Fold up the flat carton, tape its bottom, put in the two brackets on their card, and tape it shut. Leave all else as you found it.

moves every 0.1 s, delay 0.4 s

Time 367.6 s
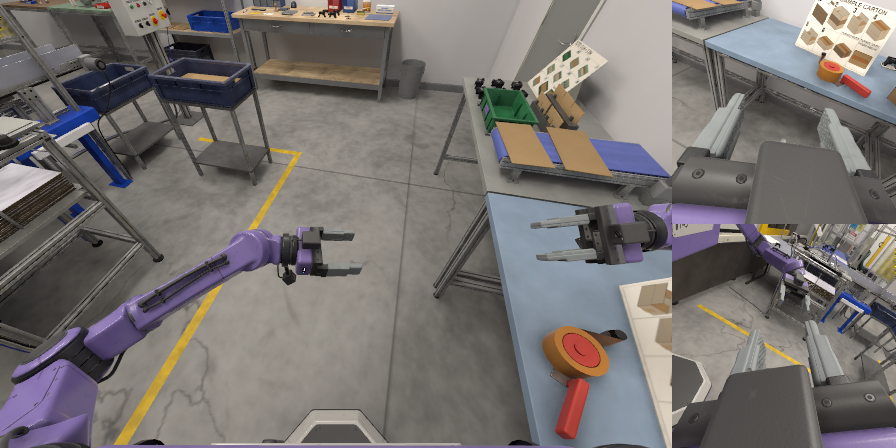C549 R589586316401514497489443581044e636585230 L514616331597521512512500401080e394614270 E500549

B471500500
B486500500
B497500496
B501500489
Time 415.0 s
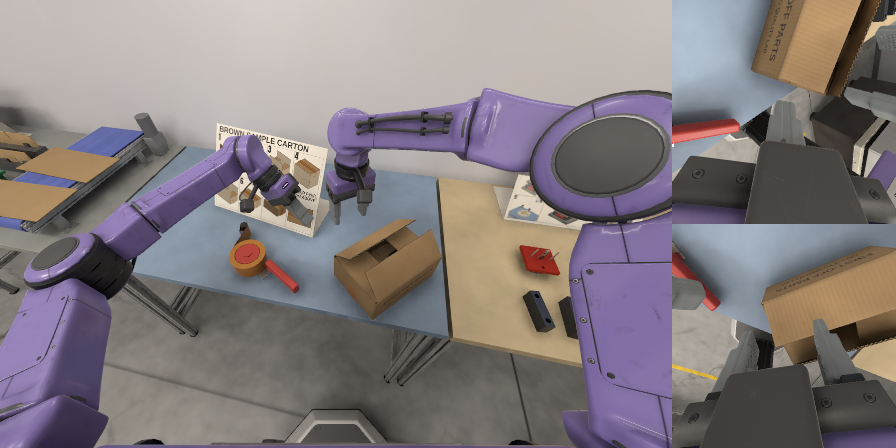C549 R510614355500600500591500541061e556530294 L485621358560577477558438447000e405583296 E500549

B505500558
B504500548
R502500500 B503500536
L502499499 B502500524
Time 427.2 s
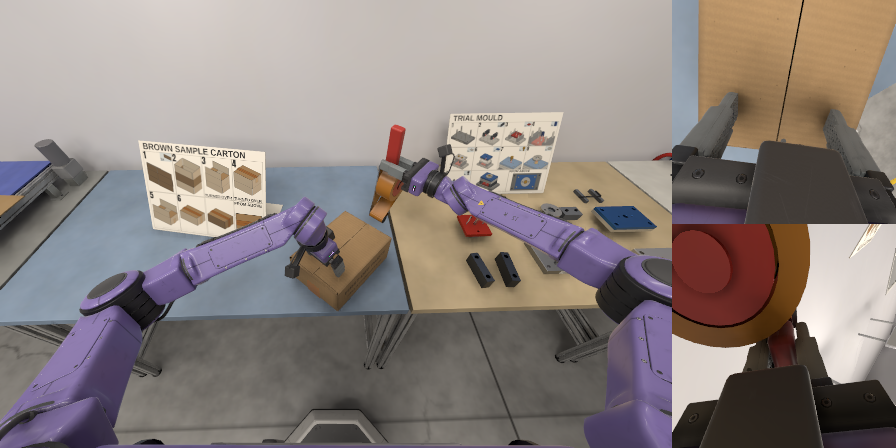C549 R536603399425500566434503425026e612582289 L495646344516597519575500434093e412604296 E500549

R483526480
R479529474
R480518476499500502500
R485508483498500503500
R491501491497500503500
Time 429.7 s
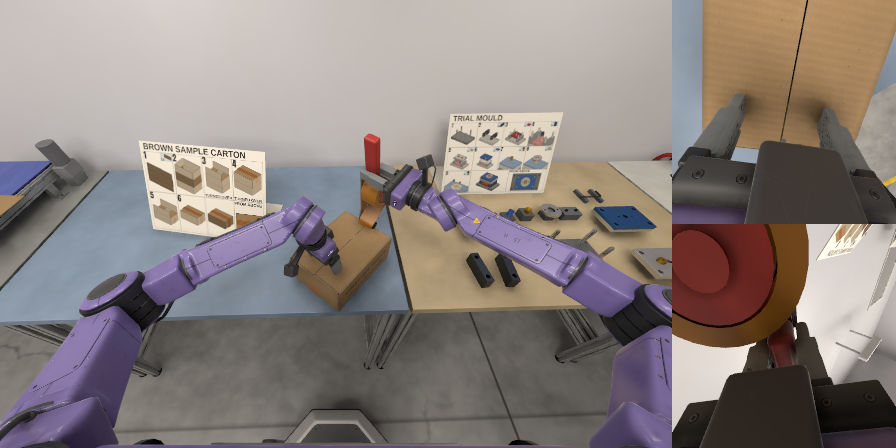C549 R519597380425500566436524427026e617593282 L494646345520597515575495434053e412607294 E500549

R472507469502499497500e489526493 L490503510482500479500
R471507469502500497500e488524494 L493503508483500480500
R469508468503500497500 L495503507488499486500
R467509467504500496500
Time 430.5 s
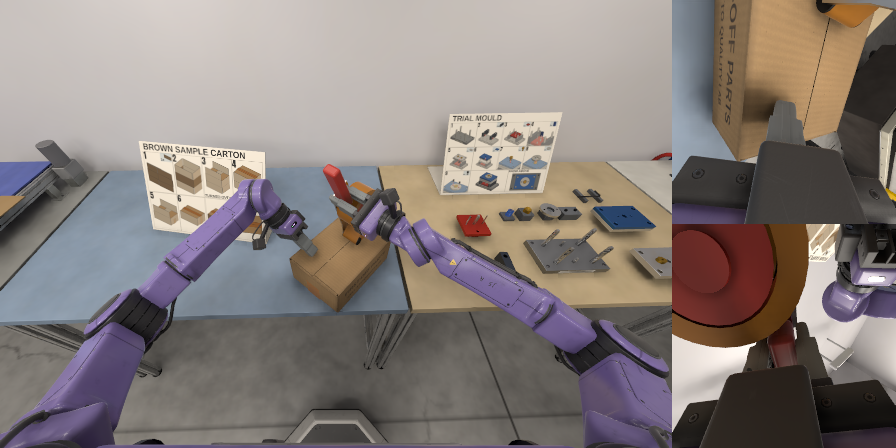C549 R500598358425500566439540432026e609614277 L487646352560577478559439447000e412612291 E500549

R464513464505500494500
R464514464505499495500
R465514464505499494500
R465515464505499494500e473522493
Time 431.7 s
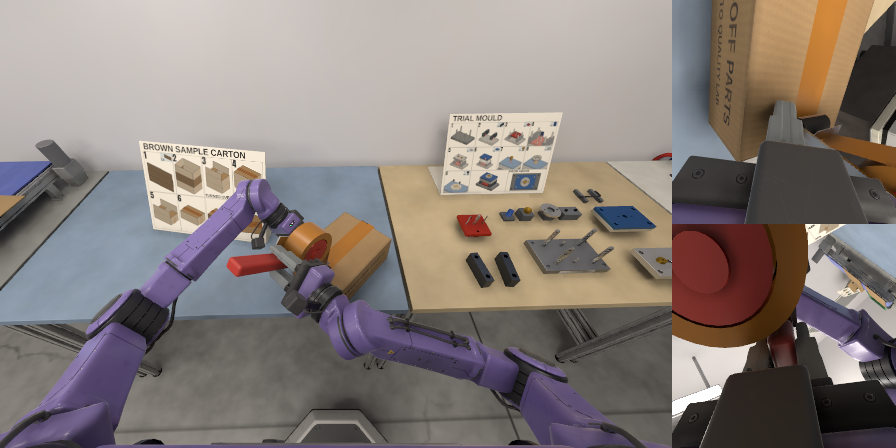C549 R466607320425500566456575451026e585634272 L486646352561576478559438448000e412612292 E500549

R494529495510500491500 L498508504501500501500
R501522504510500491500
R503519506
R503520507
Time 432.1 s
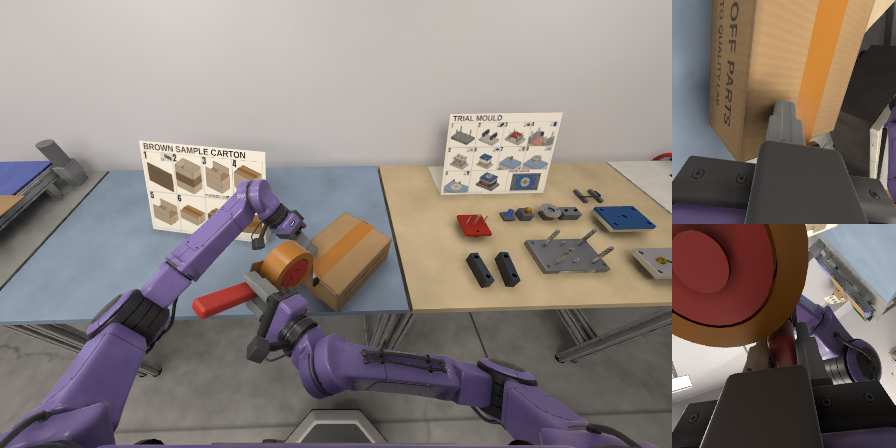C549 R456614309425501566465584459026e578639268 L487646352561576478559438448000e412612292 E500549

R503524506
R502525506
R502520506504501497500
R501510505503501498500
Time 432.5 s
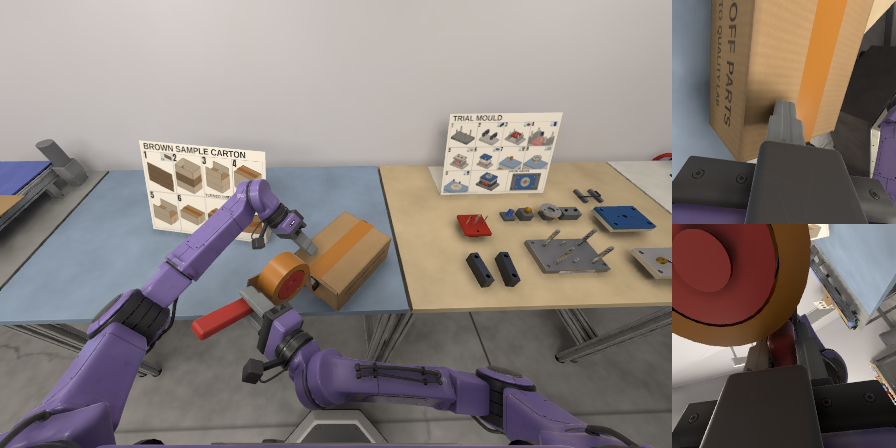C549 R456622307425501566470589465027e579639267 L487646352562576479558438448000e412612292 E500549

R497486499497501503500e493502498 L498508501
R493460495490501509500e485502503 L497506501
R496433498485500513500e481497514 L497495502
R503416507483500515500e482490527 L494482504
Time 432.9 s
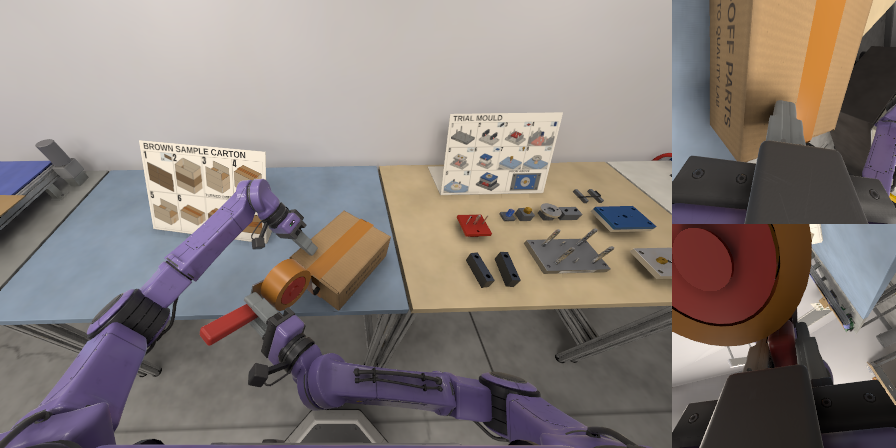C549 R456629307425500566471589466026e580640264 L487646352562576479558438448000e412612292 E500549

R516409521484499515500e490482537 L486469512
R524414528485499514500e496477539 L481462517
R522440522491499510500 L484471514
R513468511496500505500 L492484507
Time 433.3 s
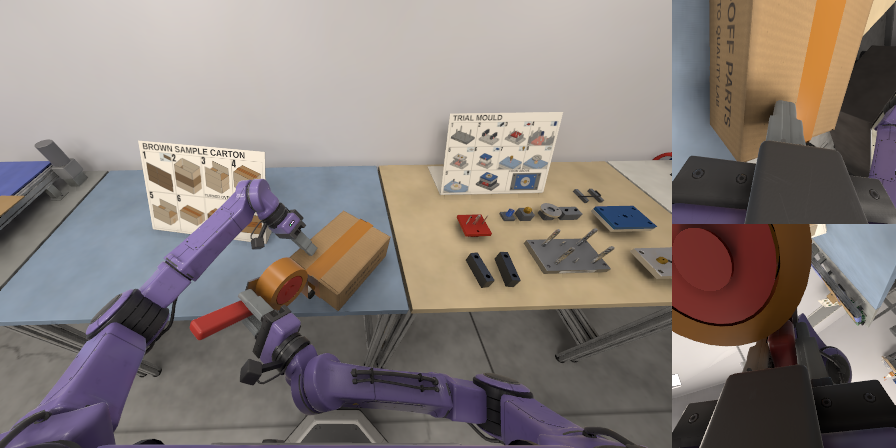C549 R455615306426501567461580455026e575639267 L486645352561576478559438448000e411611291 E500549

hold
hold
hold
hold
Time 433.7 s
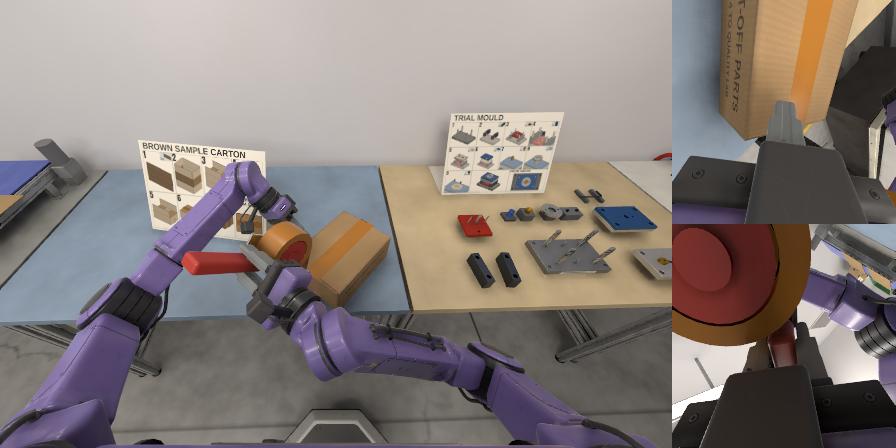C549 R461589314425501566450565442026e574633277 L481634356561577479559439448000e410605294 E500549

hold
R501500500501500499500 L501500500
R501500499 L502500500
R501500499
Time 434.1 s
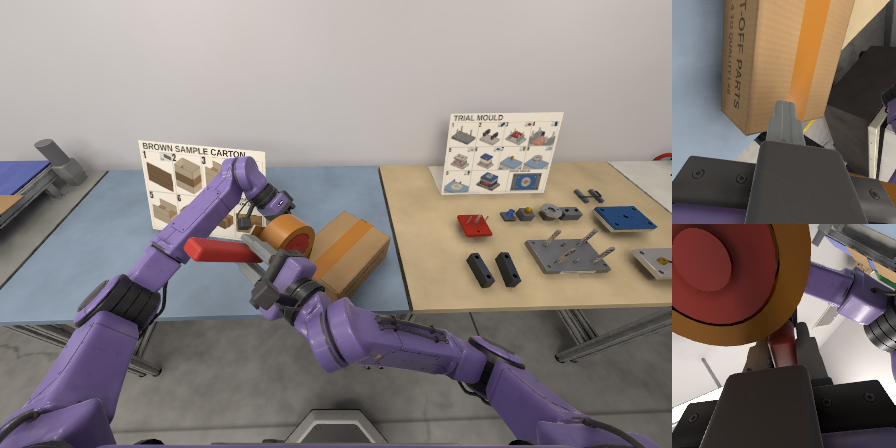C549 R462588314425501566449564442026e574633277 L481634357561577479559439448000e411605294 E500549

hold
hold
hold
R514503517490501493500 L496491498
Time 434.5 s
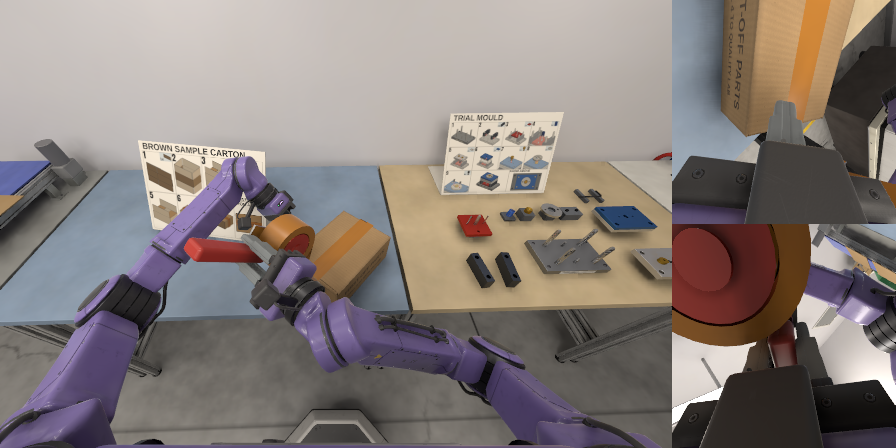C549 R462588314425501566450564442026e574633277 L481634357561577479559439448000e411605294 E500549

R528507534479501486500 L492481496
R539508547472502480500e521456541 L488476494e484486498
R543508549470503478500 L485477493
R544506547470504478500 L479483490
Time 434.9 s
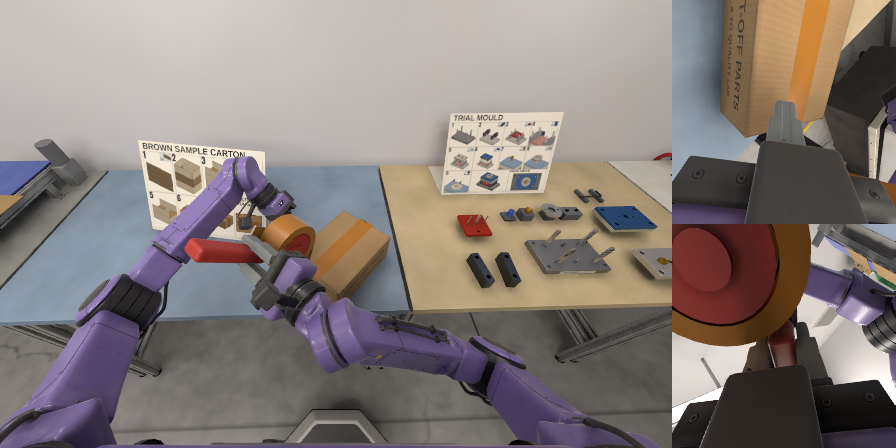C549 R463589316425504566451563440026e575632278 L481633357561577479559439448000e411604294 E500549

R543506546469505478500 L473489487
R543511544470506477500 L469494485
R542518542470507477500 L468497485e473491484
R538533534471508476500 L468498485
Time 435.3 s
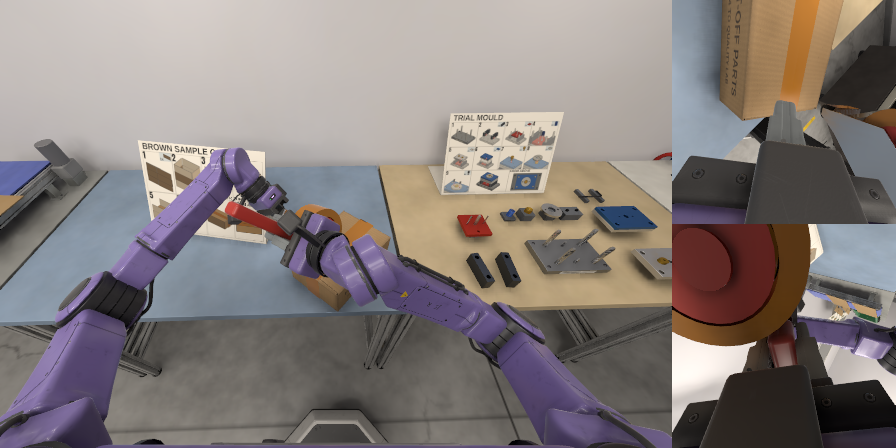C549 R477592332433544560461548421026e581617291 L475626354560577479559439448000e404600292 E500549

R532546524471509476500e491470514 L468499485
R522557512472510475500 L468499484
R514562502473510474500 L468499484e476488480
R510565496474510473500 L468500485
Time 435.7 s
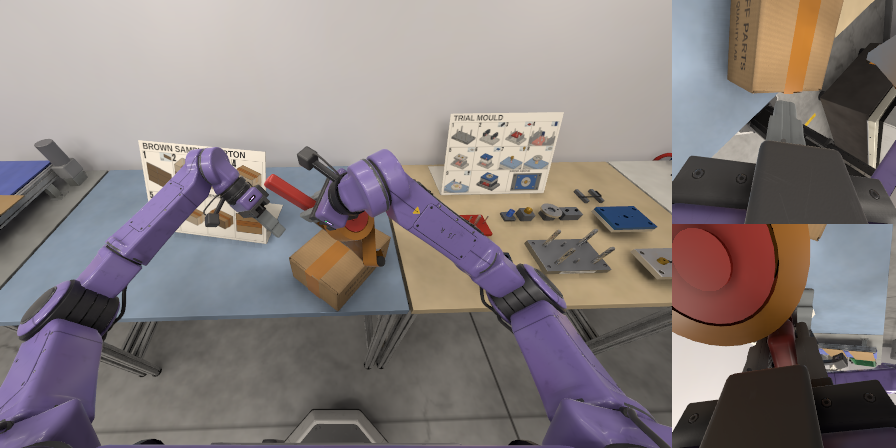C549 R491599347454579541465526410026e583600300 L465624349561577479559439448000e395598287 E500549

R508561494476510474500 L469500486
R506542495484507481500 L478500490
hold
R502505499498501496500
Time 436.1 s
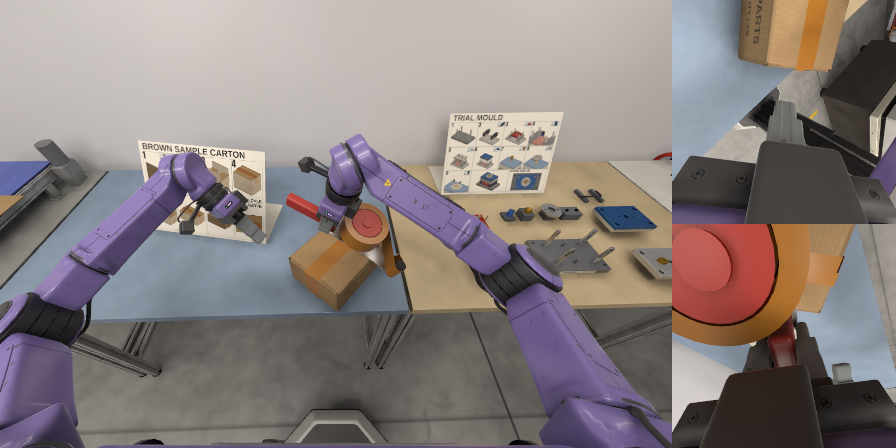C549 R497621350484598514459506409026e576593304 L454624344561577479559439448000e387595280 E500549

hold
hold
R500498499
hold
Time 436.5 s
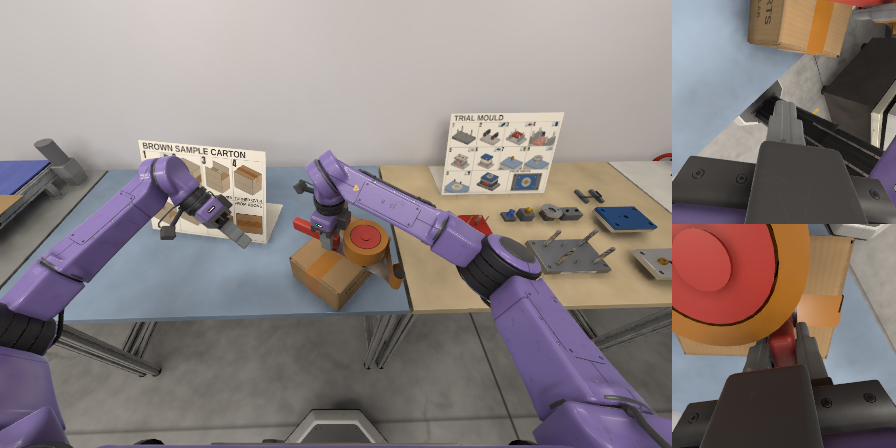C549 R499632349500600500454500411026e570591305 L448624342561577479559439448000e384594276 E500549

hold
R501498499499500499500 L499499499
hold
hold
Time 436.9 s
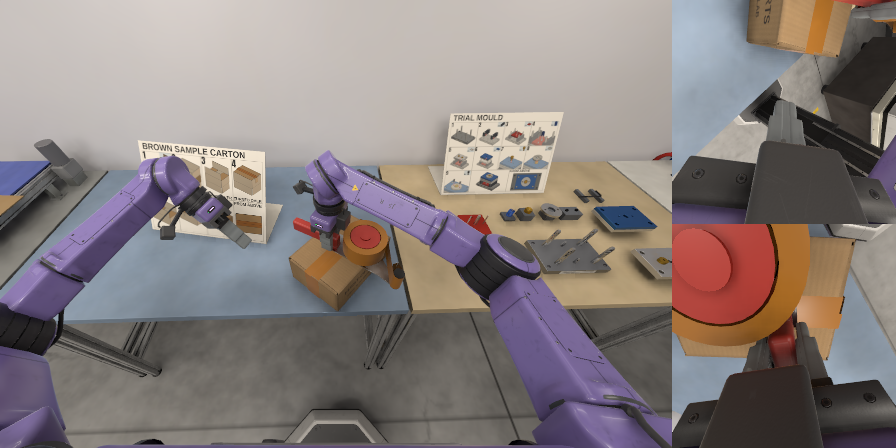C549 R499632349500600500454500411026e569591305 L448624342561577479559439448000e384594276 E500549

hold
hold
B502500506
B504500517
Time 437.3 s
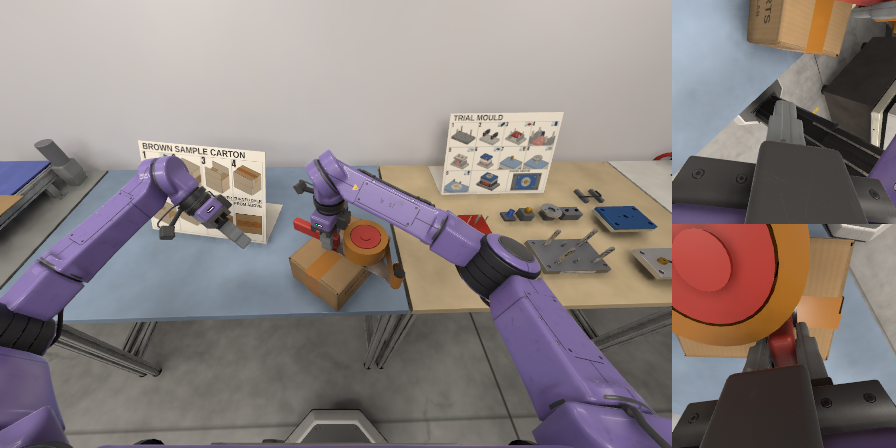C549 R499632349500600500454500411026e569591306 L448624342561577479559439448000e384593276 E500549

B507500531
R498499500 L498501500 B510500543
R497499500 L497501500 B512501554
B514501563
L498500499 B516501568
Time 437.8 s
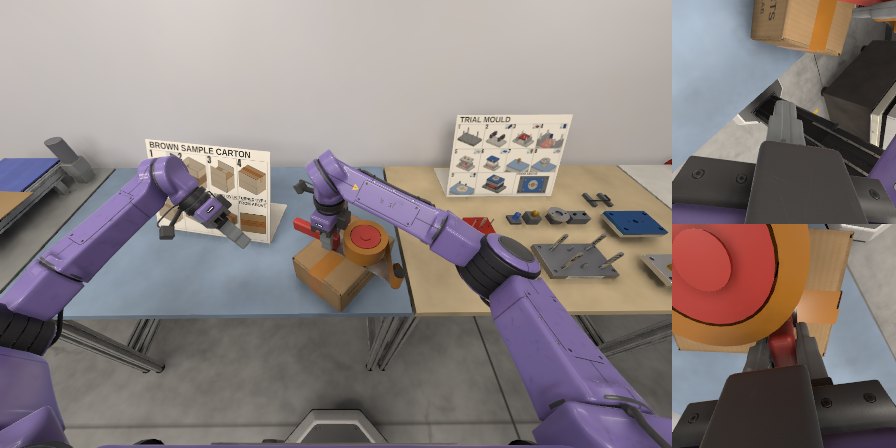C549 R498632349500600500454500411026e568591306 L448624342560577479559439448000e383593276 E500549

R499498499 B517501572
B518501576
B518501576
B517501574
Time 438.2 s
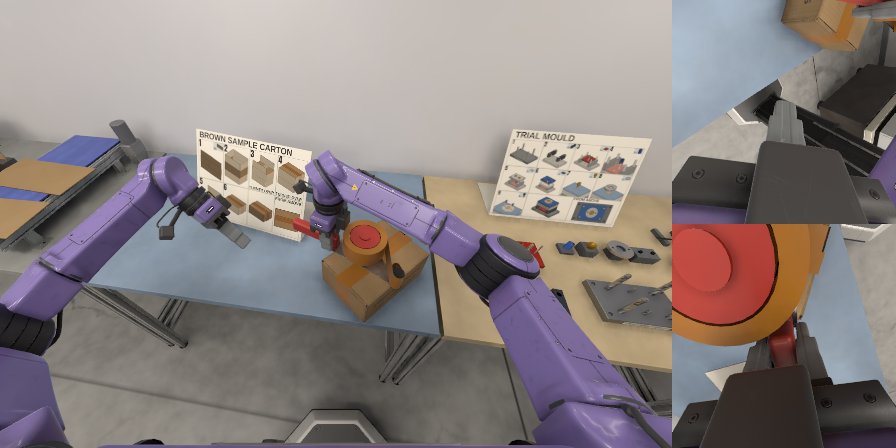C549 R498632349500600499454500411026e569591306 L448624342561577479559439448000e384593276 E500549

B516501570
B515501564
B513501556
B511501546
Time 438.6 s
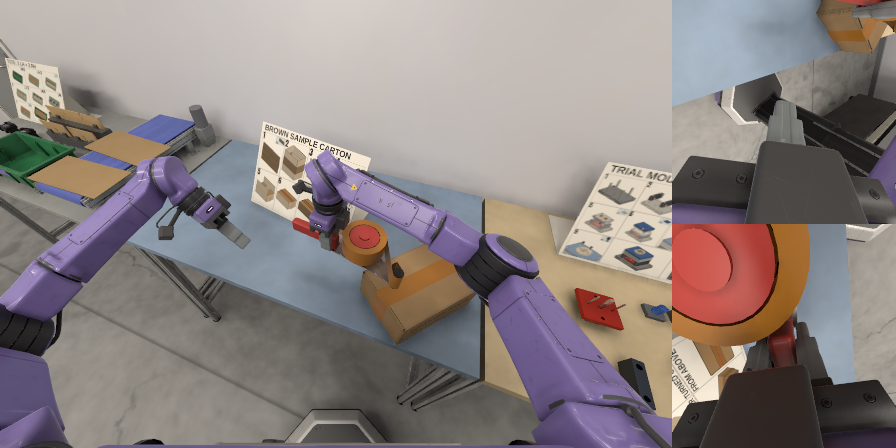C549 R498632349500600499454500411026e569591305 L448624342561577479559439448000e384593276 E500549

R502498499 B508501534
L502499499 B505500521
B502500509
R503498498 L503499499
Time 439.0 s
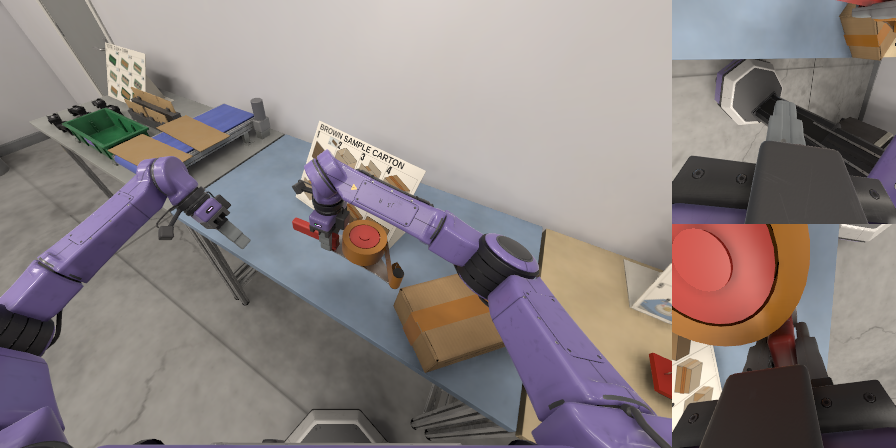C549 R498632349500600499454500411026e569591306 L448624342561576479559438448000e384593276 E500549

hold
hold
hold
hold
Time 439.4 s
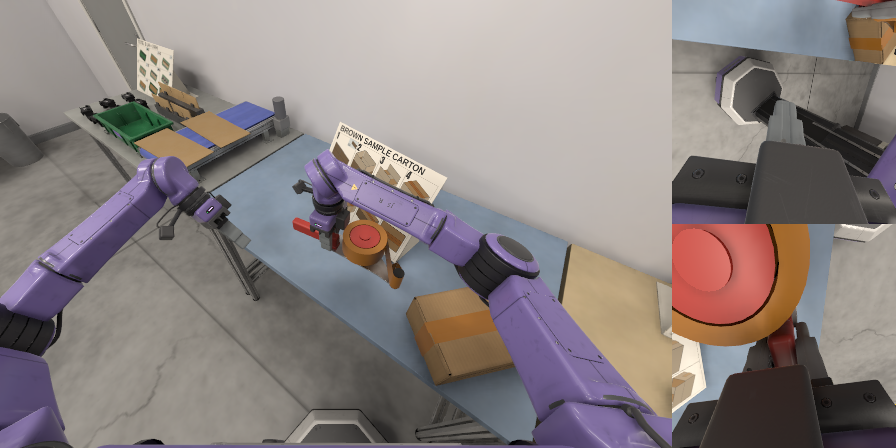C549 R498632349500600500454500411026e569591306 L448624342561577479559439448000e384593276 E500549

R498522500
R498546499
R497565499
R497569500
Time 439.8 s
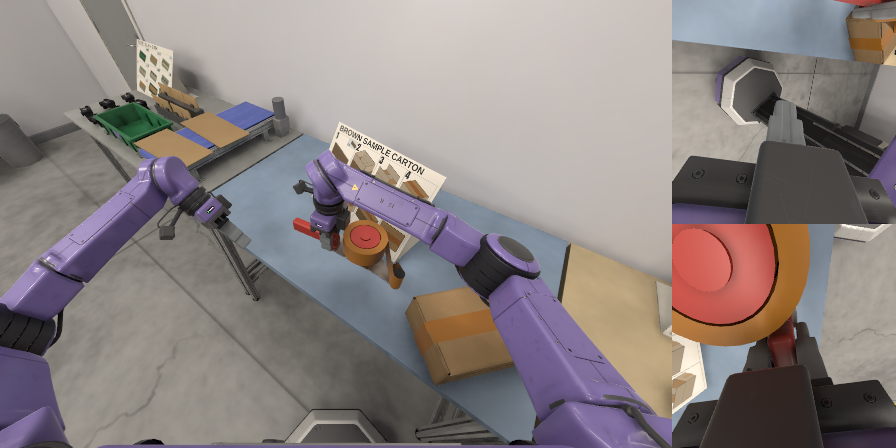C549 R499632349500600499454500411026e569591305 L448624342561577479559439448000e384593276 E500549

R497570499e490536485
R498566499
R499551498
R500534498501500500534
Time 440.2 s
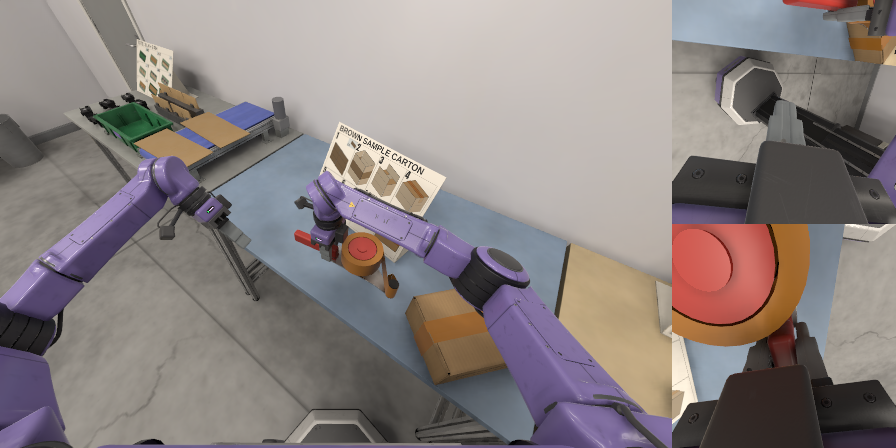C549 R497650349500600499454499411026e567600303 L448624342561577479559439448000e384593276 E500549

R501517499
hold
hold
hold
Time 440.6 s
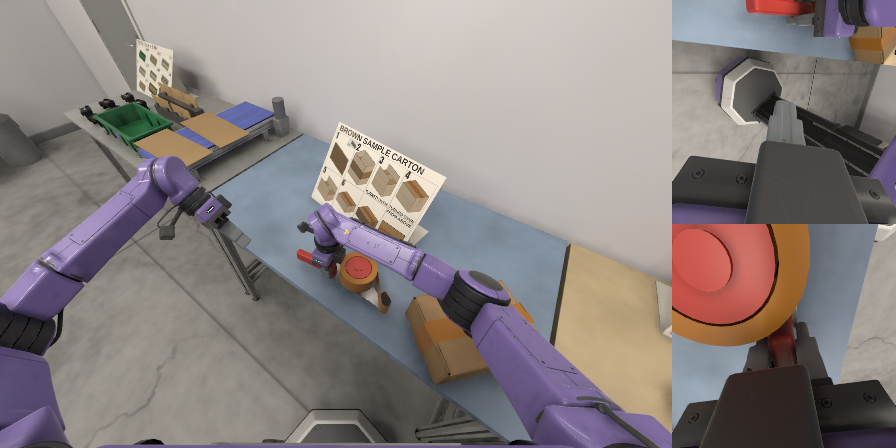C549 R497669349500600499454499411044e564610299 L448624342561577479559439448000e384593276 E500549

hold
hold
hold
hold
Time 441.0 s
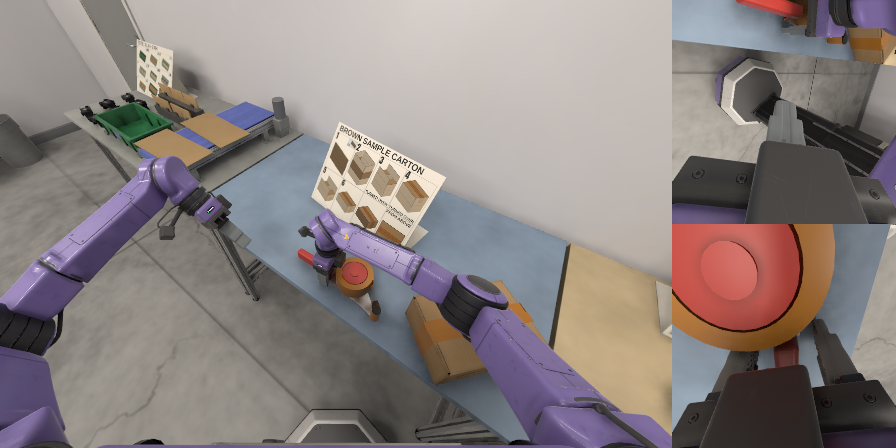C549 R497671349500600500454500411060e564611298 L448624342561577479559439448000e384593276 E500549

R499499500
hold
R499499500
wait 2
R500488500500500500510 L500500500500500500540
R500474500 L500500500500500500540
R500456500 L500500500500500500540
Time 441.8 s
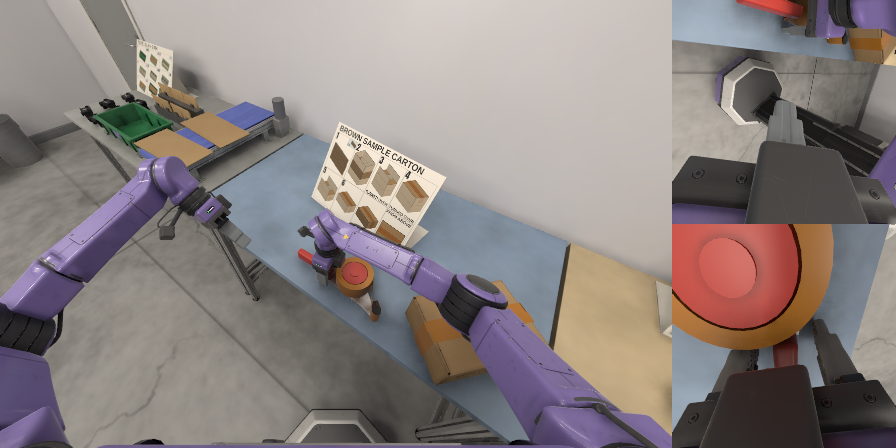C549 R497671349500600500454500411060e564610298 L448624342561577479559439448000e384594276 E500549

R501446500 L500500499500500500530
R501441500e506473512
R500444499e504474510
R500461500 L500499500
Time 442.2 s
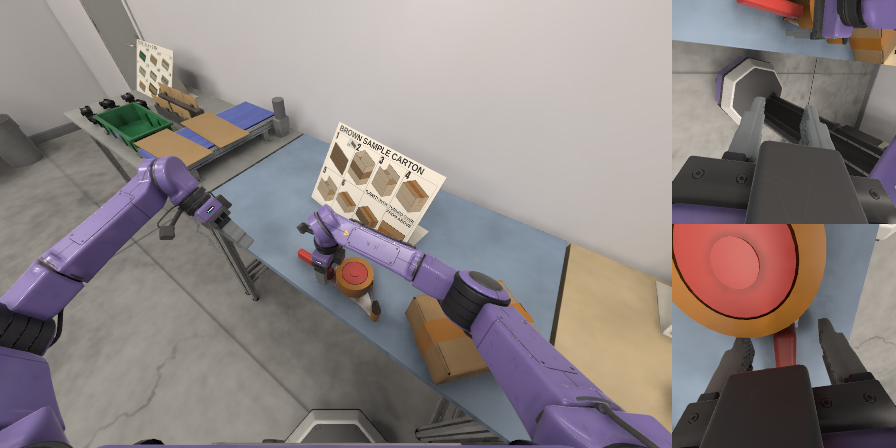C549 R497664349500600500454500411070e565607300 L448624342561577479559439448053e384594276 E500549

R500480500
hold
hold
hold
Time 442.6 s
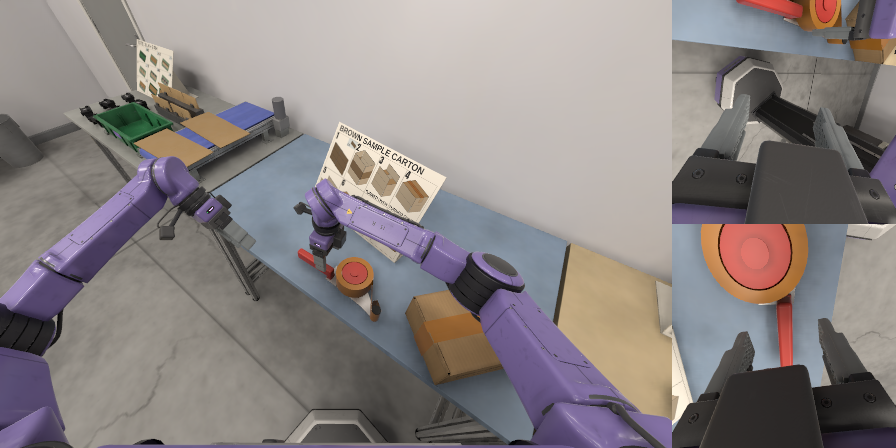C549 R497645349500600500454500411070e567599304 L448624342561577479559439448070e384594276 E500549

hold
hold
hold
hold
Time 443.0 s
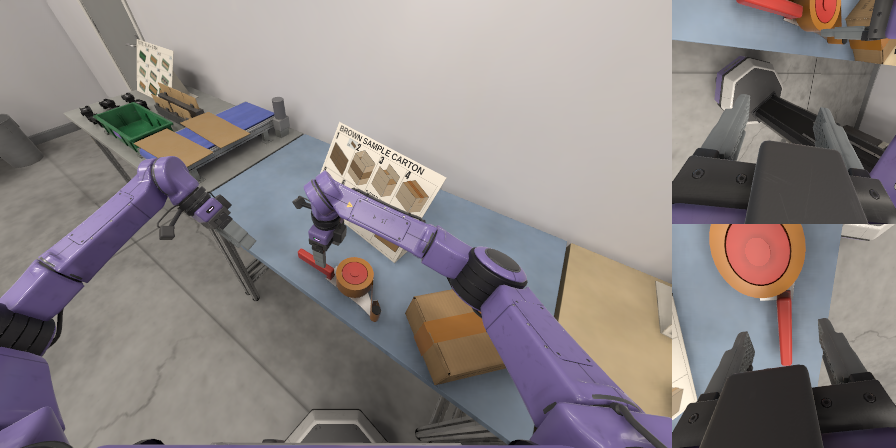C549 R497644349500600500454500411070e567598304 L448624342561577479559439448070e384593276 E500549

hold
hold
hold
hold
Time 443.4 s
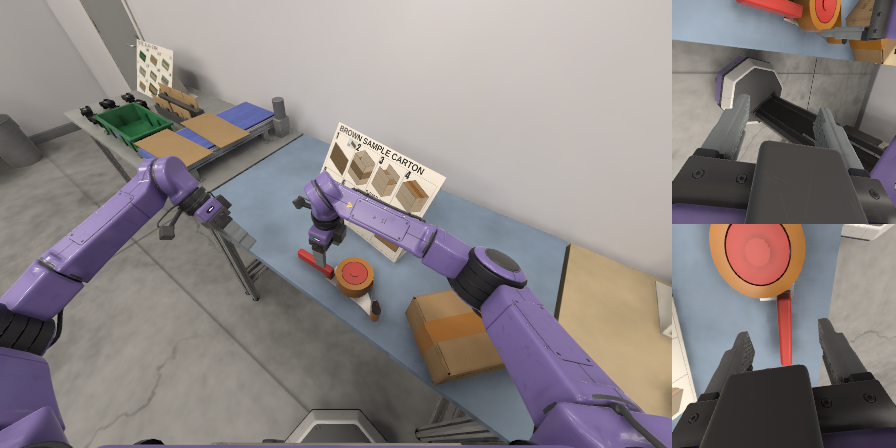C549 R497644349500600500454500411070e567598304 L448624342561577479559439448070e384593276 E500549

hold
hold
hold
hold
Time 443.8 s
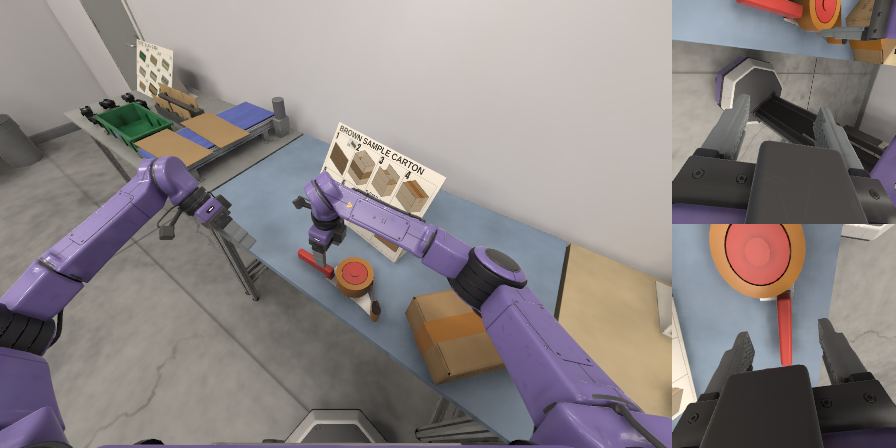C549 R497644349500600500454500411070e567598304 L448624342561577479559439448070e384593276 E500549

done
